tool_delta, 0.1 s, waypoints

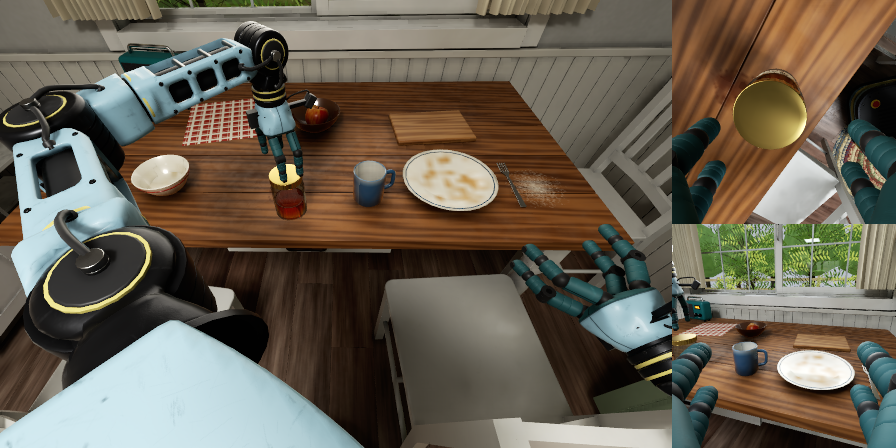R 314 351 249, -27 -1 96, 96 0 27, 106, tips 19 -61 131, 19 62 131, -19 61 131, -19 -61 131. L -126 406 539, -1 100 0, 49 1 -87, 93, tips 18 54 131, 19 -55 131, -19 -55 131, -19 54 131. Camera 588, -1 76 65, 100 2 0

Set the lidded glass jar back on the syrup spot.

R501500501500499500501t500499500i500500500m500500500r500500500 L491512471499500501499t500500500i500500500m500501500r500500500
